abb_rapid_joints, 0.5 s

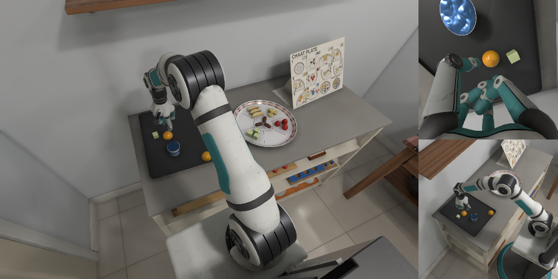R joints -6 44 82 0 53 2, 682 65 930, 0 -1 -100, 100 8 0, 32, tips 0 -37 147, -20 7 92, 10 14 147, -10 14 147, 13 4 120. Torso joints 700. Base. Camera 11 155 1639, 55 -26 -79, -43 -90 0
MoveAbsJ [-6.0,44.4,82.1,-0.4,53.4,1.6], vmax, fine, tool0;
g_MoveTo 31.8;
Set_thumb [0.0,-36.7,146.6];
Set_index [-19.9,7.2,92.4];
Set_middle [10.2,14.1,146.7];
Set_ring [-10.3,14.3,147.0];
Set_little [13.3,4.4,120.0];
Set_torso [700.3];
Set_base [0.0,0.0,0.0];

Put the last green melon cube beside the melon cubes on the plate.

MoveAbsJ [-11.2,50.7,72.1,0.3,57.0,9.0], vmax, fine, tool0;
g_MoveTo 32.0;
Set_thumb [0.0,-36.4,146.7];
Set_index [-19.8,6.9,93.2];
Set_middle [10.2,14.2,146.7];
Set_little [15.7,5.4,117.2];
Set_base [0.0,-0.1,0.0];
